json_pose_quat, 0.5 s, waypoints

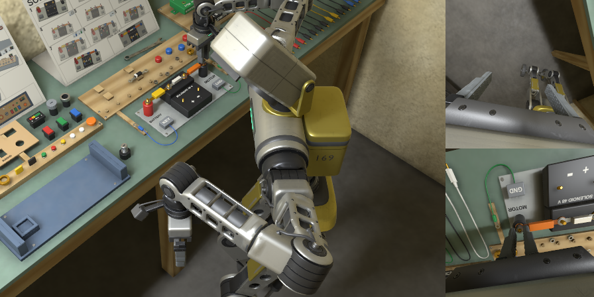R 217 -481 943, 0 1 -100, 67 74 1, 15. L 292 312 1115, 0 0 -100, 0 -100 0, 110. Base. Camera 278 1031 2279, -6 -64 -76, -100 5 4
{"right": {"position": [0.217, -0.481, 0.943], "rotation": [0.000, 0.359, 0.933, 0.003], "gripper": 0.015}, "left": {"position": [0.292, 0.312, 1.115], "rotation": [0.000, 1.000, 0.000, 0.000], "gripper": 0.110}, "base": [0.000, 0.000, 0.000]}

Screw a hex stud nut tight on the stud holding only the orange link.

{"right": {"position": [0.217, -0.481, 0.938], "rotation": [0.001, 0.356, 0.934, 0.003], "gripper": 0.000}, "left": {"position": [0.293, 0.312, 1.115]}}
